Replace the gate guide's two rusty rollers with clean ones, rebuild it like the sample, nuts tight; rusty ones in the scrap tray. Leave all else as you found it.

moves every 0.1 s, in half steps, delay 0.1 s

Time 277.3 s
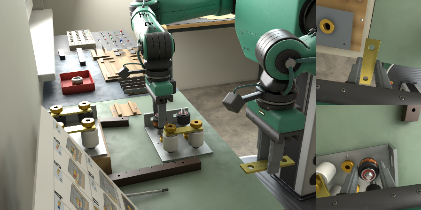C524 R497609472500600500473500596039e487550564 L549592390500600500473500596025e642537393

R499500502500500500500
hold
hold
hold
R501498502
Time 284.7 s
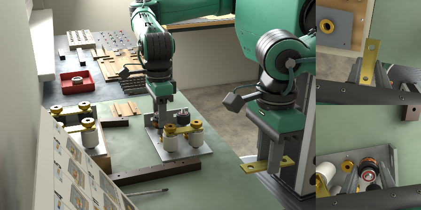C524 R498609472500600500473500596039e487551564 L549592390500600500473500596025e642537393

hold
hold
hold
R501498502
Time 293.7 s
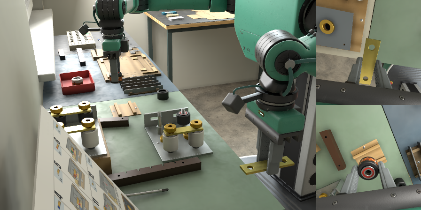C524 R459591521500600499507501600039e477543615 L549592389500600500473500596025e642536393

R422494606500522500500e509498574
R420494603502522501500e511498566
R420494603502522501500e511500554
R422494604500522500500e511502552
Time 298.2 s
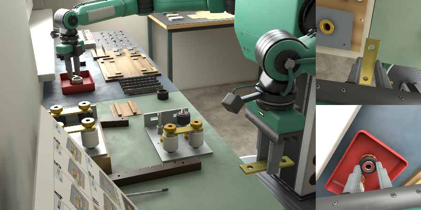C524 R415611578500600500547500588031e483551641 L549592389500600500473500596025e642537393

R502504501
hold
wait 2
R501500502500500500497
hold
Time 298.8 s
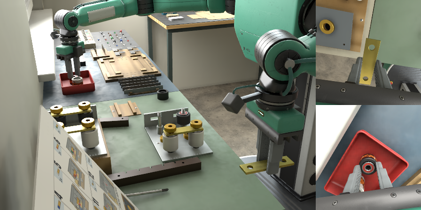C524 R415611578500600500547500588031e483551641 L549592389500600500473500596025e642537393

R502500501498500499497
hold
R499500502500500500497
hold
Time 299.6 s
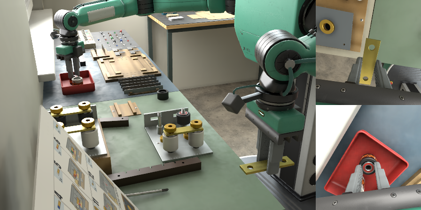C524 R415611578500600500547500588025e483551641 L549592389500600500473500596025e642537393

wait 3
R501496502
R501490502
R501480502
R502476501
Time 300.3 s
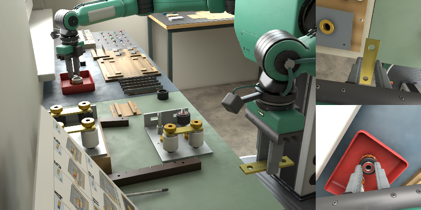C524 R415611578500600500547500588025e483551641 L549592389500600500473500596025e642537393

R502482501
hold
hold
hold
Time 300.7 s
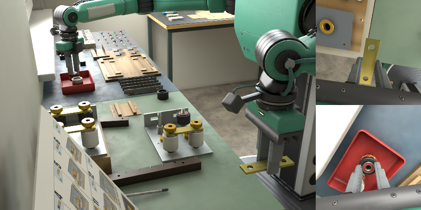C524 R415607578500600500547500588025e483550641 L549592389500600500473500596025e642537393

R501510502
R501520502
R499518502
R500508500
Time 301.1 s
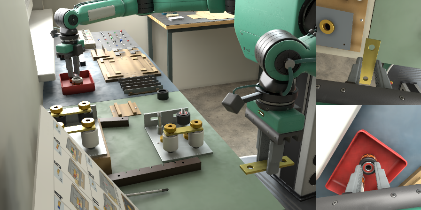C524 R415610578500600500547500588025e483551641 L549592389500600500473500596025e642537393

R502500501
hold
hold
R501498502
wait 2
R501498502500500500510
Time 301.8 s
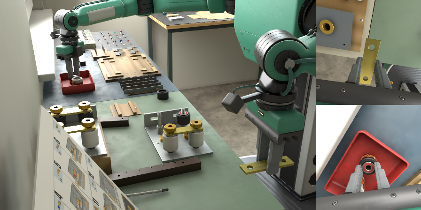C524 R415611578500600500547500588025e483552641 L549592389500600500473500596025e642537393

R501498502500500500505
R502498501
hold
hold
hold
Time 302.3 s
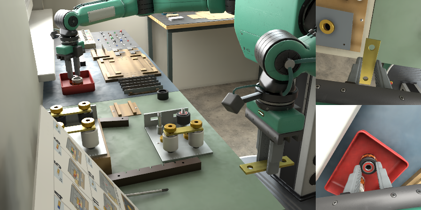C524 R415611578500600500547500588030e483552641 L549592389500600500473500596025e642537393

R501498502498500499497
hold
R501500502500500500497
hold
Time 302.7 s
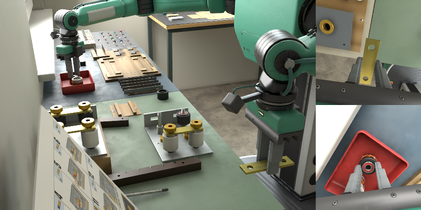C524 R415611578500600500547500588026e483552641 L549592389500600500473500596025e642537393

hold
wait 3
R502494501
R502488501
R502482501e497488495
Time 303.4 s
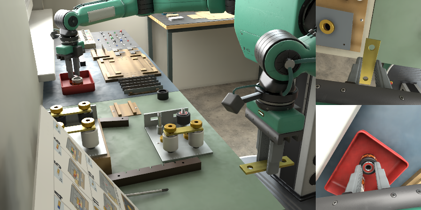C524 R415611578500600500547500588025e483552641 L549592389500600500473500596025e642537393

R501480502
R501484502
hold
hold
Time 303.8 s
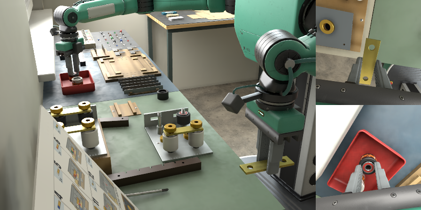C524 R415608578500600500547500588025e483550641 L549592389500600500473500596025e642537393

hold
R501510502
R501520502
R502518501
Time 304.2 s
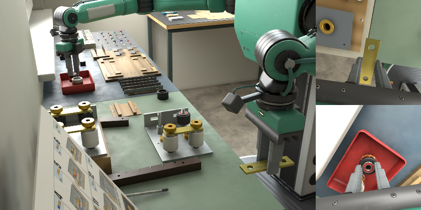C524 R415609578500600500547500588025e483550641 L549592389500600500473500596025e642537393

R502508501
hold
hold
R501498502500500500505
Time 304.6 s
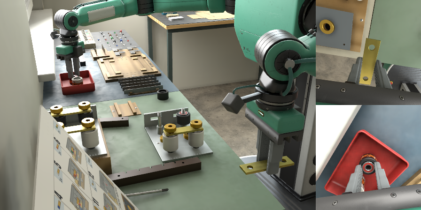C524 R415611578500600500547500588025e483551641 L549592389500600500473500596025e642537393

hold
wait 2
R501496502
hold
R503498503
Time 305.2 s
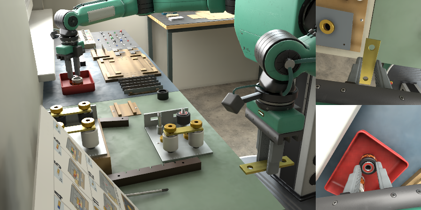C524 R415611578500600500547500588030e483551641 L549592389500600500473500596025e642537393

hold
hold
R500498500500500500497
R500498500500500500496
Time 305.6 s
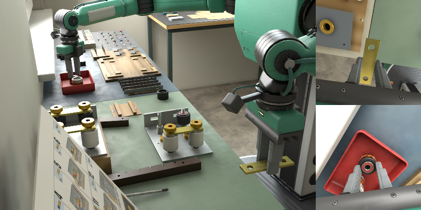C524 R415611578500600500547500588030e483551641 L549592389500600500473500596025e642537393

R501500502
hold
hold
R502498501500500500497
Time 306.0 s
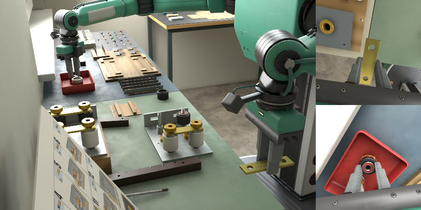C524 R415611578500600500547500588027e483551641 L549592389500600500473500596025e642537393

hold
hold
R501498502
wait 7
R502498501500500500497
hold
R501498502500500500497
R501498502500500500497
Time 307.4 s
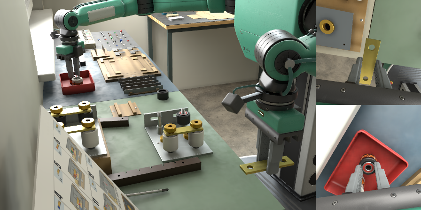C524 R415611578500600500547500588025e483551641 L549592389500600500473500596025e642537393

R501498502498500499497
R502498501498500499497
R501498502500500500497
R502498501500500500497
R502498501500500500497
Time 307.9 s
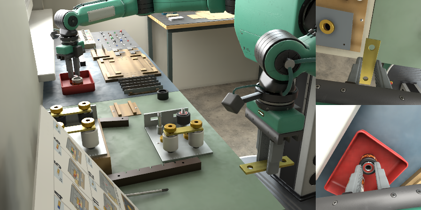C524 R415611578501600500547500588025e483551641 L549592389500600500473500596025e642537393

R501498502500500500497
R501498502500500500497
R501498502499500502497
R502496501499500502497
R502494501
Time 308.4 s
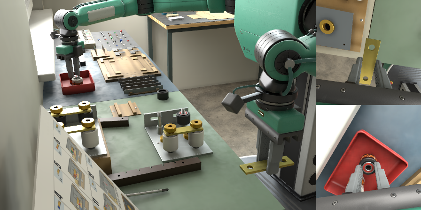C524 R415611578500600500547500588025e483551641 L549592389500600500473500596025e642537393

R500488500
R501482502
R501480502
R501486502
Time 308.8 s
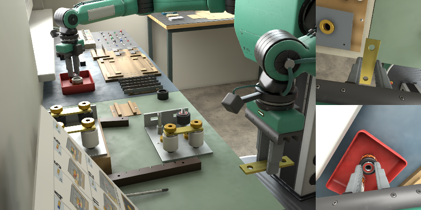C524 R415609578500600500547500588025e483551641 L549592389500600500473500596025e642537393

R502494501500500500497
R502498501500500500497
hold
hold
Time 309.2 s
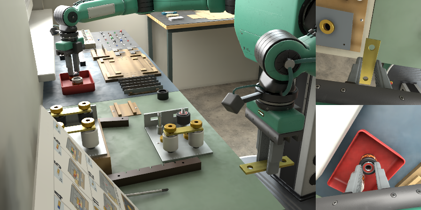C524 R415607578500600500547500588025e483550641 L549592389500600500473500596025e642537393

hold
L481498534
L460500567
L445500590
L438500598
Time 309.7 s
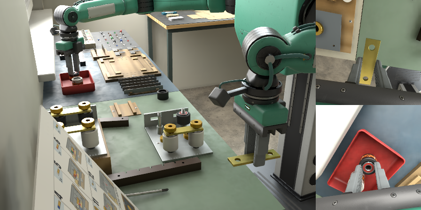C524 R415607578500600500547500588025e483550641 L543592399500600500473500596025e637535392

L437500602e412464500
L437500602e406462505
L437498602e398468511
L437500604e397474514
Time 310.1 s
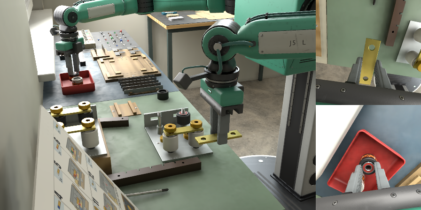C524 R415607578500600500547500588025e483550641 L529593421500600500473500596025e619528392

L437502604e393478522
L437502602e393480528
L437500602e393480536
L438500600e395484541
